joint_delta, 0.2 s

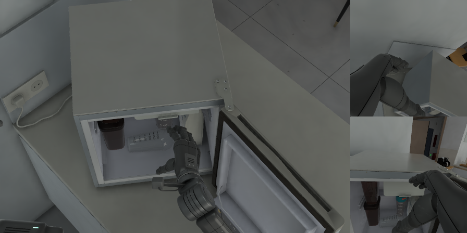R joints 24 78 28 133 82 -73 65, 374 -299 470, 48 49 -73, 88 -25 41, 96, tips 15 -12 123, 21 106 124, 4 106 125, -13 107 122, -28 104 102. L joints 137 47 -67 107 -88 94 -46, 374 128 657, 47 -75 -46, -76 -61 21, 96, tips 15 12 123, 21 -106 124, 4 -106 125, -13 -107 122, -28 -104 102. Torso joints 322. Camera -353 -363 1852, 52 3 -86, 4 -100 -1

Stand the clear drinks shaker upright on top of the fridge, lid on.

R436459466519433544440500
